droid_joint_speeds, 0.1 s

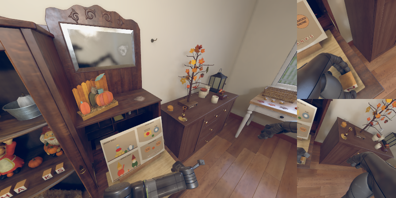R joints 52 110 -27 126 105 -68 19, 313 -398 465, 0 0 -100, 99 14 0, 96, tips 15 -12 123, 21 106 124, 4 106 125, -13 107 122, -28 104 102. L joints 42 -14 -76 59 3 -74 112, 446 -191 40, 5 -36 -93, -88 -46 13, 44, tips 15 -17 124, 23 -76 125, 6 -76 125, -10 -40 66, -22 -39 60. Torso joints 356. Base. Camera 85 2 746, 89 6 -45, 7 -100 0

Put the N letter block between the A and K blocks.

[0.00, 0.00, 0.00, 0.00, 0.00, 0.00, 0.00, 0.00, 0.000, 0.000, 0.000, 0.000, 0.000, 0.000, 0.000, 0.000, 0.000, 0.000, 0.000, 0.000, 0.000, 0.000, 0.000, 0.00, 0.00, 0.00, 0.00, 0.00, 0.00, 0.00, 0.68, 0.000, -0.016, 0.000, 0.000, 0.021, 0.005, 0.000, 0.014, 0.000, 0.000, 0.000, 0.000, 0.000, 0.000, 0.000, 0.000, 0.000, 0.000, 0.00]
